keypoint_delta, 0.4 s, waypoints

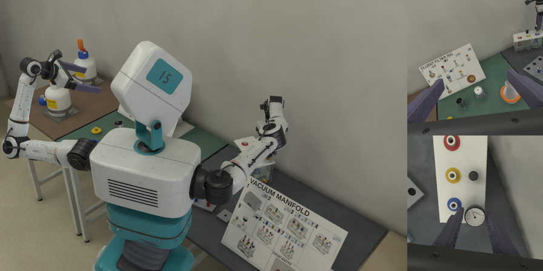R 313 1254 1603, 0 100 0, 96 0 26, 46. L -441 910 1622, 65 51 57, 55 20 -81, 128. Base. Camera 1416, 1 59 81, 100 -2 0

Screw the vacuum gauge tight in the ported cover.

R500499501535501456464501541 L500500500 B500500500
